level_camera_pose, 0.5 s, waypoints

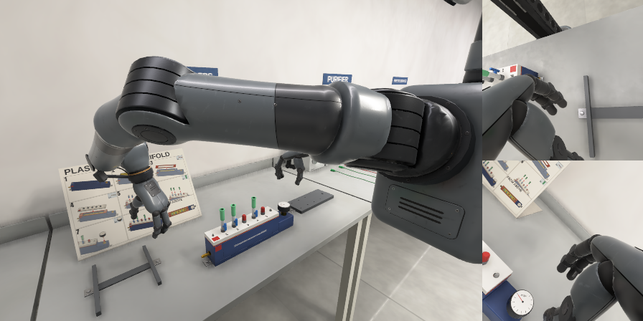R 167 303 733, -6 100 7, -74 -9 67, 53, tips 17 12 124, 27 82 125, 6 82 125, -13 40 66. L -283 358 544, -38 90 22, -85 -44 31, 72, tips 17 -2 124, 28 -91 125, 6 -91 125, -13 -41 67. Base. Camera 491, -1 30 95, 100 2 0
R542576433494600507426491567053t500500500i500500500m500500500r500500500 L429589386462590522415456531072t500500500i500500500m500500500r500500500 B500500500

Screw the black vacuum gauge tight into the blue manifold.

R546571436488599511401489492054i500501500 L429589386462590522416456531072t499501500
